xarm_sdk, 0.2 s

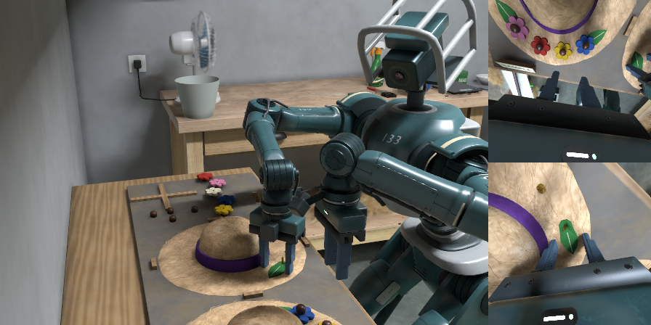R 413 118 32, 0 1 -100, -68 73 0, 48. L 374 321 139, 0 -1 -100, -3 -100 1, 40. Base. Camera 756 1083 639, -26 -90 -34, -96 28 -2
right.set_servo_cartesian([412.8, 117.8, 32.4, 179.8, 0.5, -137.0])
right.set_gripper_position(369)
left.set_servo_cartesian([373.9, 321.1, 139.4, 179.5, -0.3, -1.7])
left.set_gripper_position(309)
base.move(0.0, 0.0, 0.0)

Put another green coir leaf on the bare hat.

right.set_servo_cartesian([406.7, 112.0, 58.0, 179.8, 0.5, -140.3])
left.set_servo_cartesian([373.8, 321.2, 139.6, 179.5, -0.3, -1.7])
base.move(0.0, -0.2, 0.0)
